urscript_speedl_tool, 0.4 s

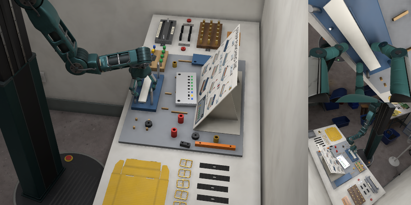R -74 1309 1510, 5 100 0, 34 -1 -94, 59, tips 0 -38 152, 33 19 152, -32 19 152. Base. Camera 1358, -1 68 73, 100 2 0

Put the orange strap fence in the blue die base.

speedl(in_tool([0.033, 0.087, -0.145, 0.01, -0.03, 0.59]), a=5)
rq_move(188)
set_thumb([0.000, 0.019, -0.003])
set_index([-0.020, -0.012, -0.002])
set_middle([0.024, -0.015, -0.003])
set_base([0.000, 0.000, 0.000])
